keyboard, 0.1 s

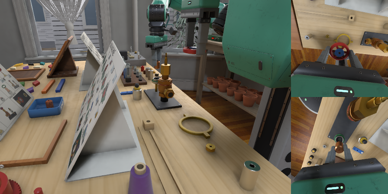R 51 190 848, 1 100 0, -60 0 -80, 25. L 130 73 496, 1 100 0, -20 0 98, 59. Base. Camera 344, 0 40 92, 100 0 0

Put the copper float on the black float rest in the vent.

R> a1 f7 w1 x25 L> x10
